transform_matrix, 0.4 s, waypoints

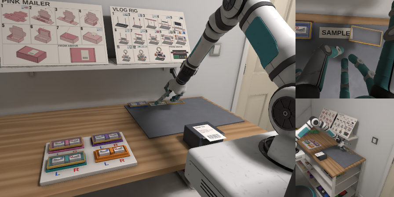R 795 -92 81, 61 0 -79, -62 -63 -47, 18, tips 0 -17 147, 112 -37 129, 10 14 147, -10 13 147, -112 -37 130. Base. Camera -149 446 453, 87 -36 -34, -37 -93 4
matrix: 0.496 -0.620 0.607 0.795 -0.780 -0.626 -0.002 -0.092 0.381 -0.473 -0.794 0.081; gripper: 0.018; thumb: 0.000 -0.017 0.147; index: 0.112 -0.037 0.129; middle: 0.010 0.014 0.147; ring: -0.010 0.013 0.147; little: -0.112 -0.037 0.130
base: 0.000 0.000 0.000

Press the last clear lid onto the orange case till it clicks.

matrix: 0.133 -0.693 0.709 0.850 -0.981 -0.193 -0.005 -0.175 0.140 -0.695 -0.706 0.081; index: 0.112 -0.036 0.130; ring: -0.010 0.013 0.146; little: -0.112 -0.037 0.129
